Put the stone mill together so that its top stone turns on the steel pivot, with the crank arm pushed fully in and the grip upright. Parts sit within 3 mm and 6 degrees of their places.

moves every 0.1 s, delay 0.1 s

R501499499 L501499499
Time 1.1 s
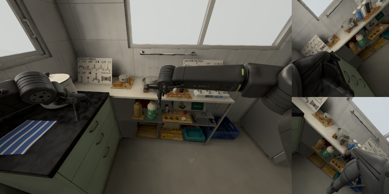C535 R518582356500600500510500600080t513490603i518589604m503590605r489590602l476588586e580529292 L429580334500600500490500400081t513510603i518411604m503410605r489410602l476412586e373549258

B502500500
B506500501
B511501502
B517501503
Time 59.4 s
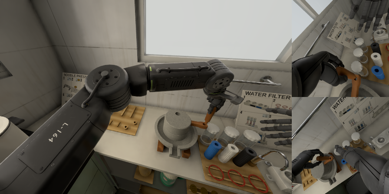C535 R587559298416539538553575539040t558573572i529620581m505632582r481624578l459602571e624561206 L571575327498600500414498449020t513478604i520445605m505445605r492464547l482465543e476534304

L498503498503500502500
L498506497505500503500e503502499
L498508497505500503500e503506501
L499507498e502509502
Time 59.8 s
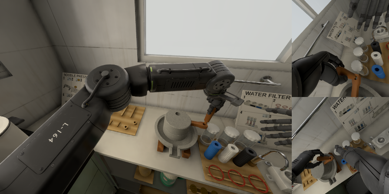C535 R587559298416539537553575539040t558573572i529620581m505632582r481624578l459602571e624561206 L570576327496600503414498449020t513478605i520445605m506445605r492464547l482465543e477534304

L499506499
L499506499
L498507498
L498508498
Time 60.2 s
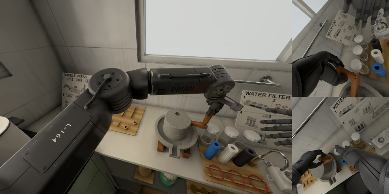C535 R587560298416539537553575539040t558573572i529620581m505632582r481624578l459602571e624561206 L570579327495600505414498449020t513478605i520445605m506445605r492464547l482465543e477536304

L498509499
L498508500
L499506500
L499502499
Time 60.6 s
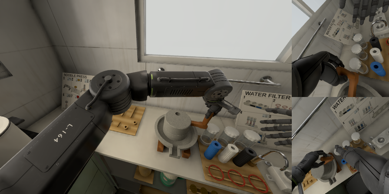C535 R587559298416539538553575539040t558573572i529620581m505632582r481624578l459602571e624561206 L570582327495600505414498449020t513478605i520445605m506445605r492464547l482465543e477538305

hold
hold
hold
Lt500492498i500502500m499506498
L499499499t500497499i500501500m500502499
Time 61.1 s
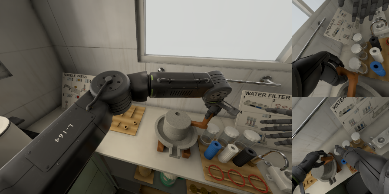C535 R587559298416539538553575539040t558573572i529620581m505632582r481624578l459602571e624561206 L570582327495600505414498449020t513478605i520445605m506445605r492464547l482465543e477538305

L499498499t500501500i500499500m500499500
Lt500501500
L498497499t500502500i500498500m500498500
L498495499t500502500i500497500m500498500
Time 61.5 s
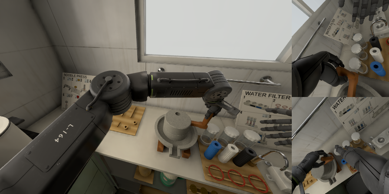C535 R587559298416539537553575539040t558573572i529620581m505632582r481624578l459602571e624561206 L570582327495600505414498449023t513479605i520444605m505443605r492464547l482465543e477538305

L498490499t500506500i500494500m500494500r500501501l500500501
L499485499t500510500i500489500m500489500l501502502
L498475499t500514500i500484500m500485500r500502505l500502504
L495467497t500514500i500485500m500485500r500501504l500501503
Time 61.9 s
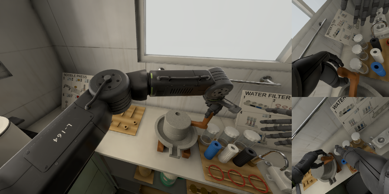C535 R587559298416539537553575539040t558573572i529620581m505632582r481624578l459602571e624561206 L570579327495600505414498449036t513485605i521437605m505437605r492465548l482466544e477537305

L482467492l500500502
L468473487i499496500r500500502l501500501e469480504
L456482483m500499500l501500501e457481507
L450488481r500500502l500500501e452483506
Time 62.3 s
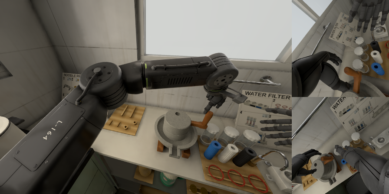C535 R587560298416539537553575540040t558573572i529620581m505632582r481624578l459602571e624561206 L565569325495600506414498449064t513499605i520422605m505422605r492466552l482467547e472531305

L449492480l500500501
L452493480r500500502l500500501
L466495485l500500501
Ll500500502
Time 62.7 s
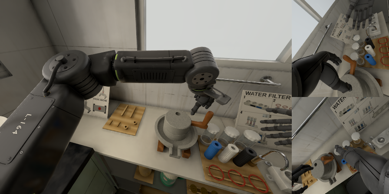C535 R587559298416539537553575540040t558573572i529620581m505632582r481624578l459602571e624561206 L549565319495600506414499449065t513499605i520422605m505422605r492466554l482467548e455526307

Lr500500501
hold
hold
hold
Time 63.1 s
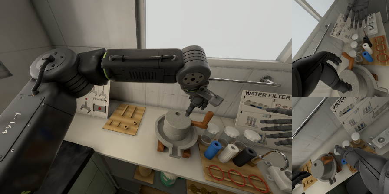C535 R587559298416539537553575539040t558573572i529620581m505632582r481624578l459602571e624561206 L545565317495600506414498449065t513499605i520422605m505422605r492466555l482467550e451525307

hold
hold
hold
hold
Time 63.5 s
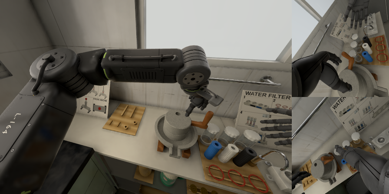C535 R587559298416539537553575539040t558573572i529620581m505632582r481624578l459602571e624561206 L545565317495600505414498449065t513499605i520422605m505422605r492466555l482467550e451526307

hold
L498499499
hold
hold
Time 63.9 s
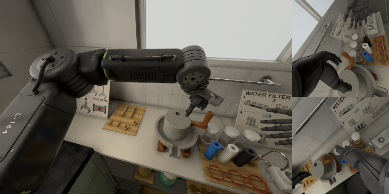C535 R587559298416539537553575539040t558573572i529620581m505632582r481624578l459602571e624561206 L545565317495600505414498449065t513499605i520422605m505422605r492466555l482467550e451526307

hold
hold
hold
hold
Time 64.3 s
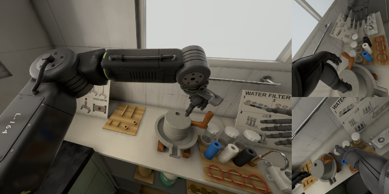C535 R587559298416539537553575539040t558573572i529620581m505632582r481624578l459602571e624561206 L544565317495600505414498449065t513499605i520422605m505422605r492466555l482467550e451526307

done
